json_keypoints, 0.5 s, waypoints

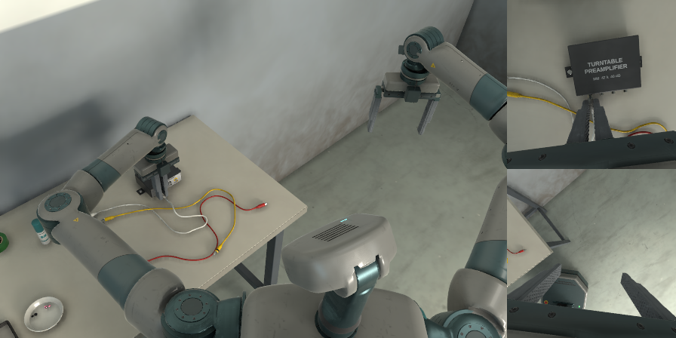R 687 -236 1116, 0 0 -100, 0 -100 0, 128. L 648 437 829, -2 0 -100, 71 -70 -1, 10. Camera -279 138 1943, 69 1 -73, 4 -100 3
{"right": {"points": [687.5, -235.5, 1236.0, 687.4, -161.6, 1115.9, 687.4, -309.6, 1116.1]}, "left": {"points": [649.6, 436.6, 948.8, 658.2, 426.3, 828.7, 637.3, 447.0, 829.0]}}

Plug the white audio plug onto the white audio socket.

{"right": {"points": [688.7, -234.7, 1235.4, 688.6, -160.9, 1115.3, 688.6, -308.9, 1115.5]}, "left": {"points": [655.0, 443.7, 949.6, 662.3, 436.4, 829.6, 648.1, 450.8, 829.5]}}
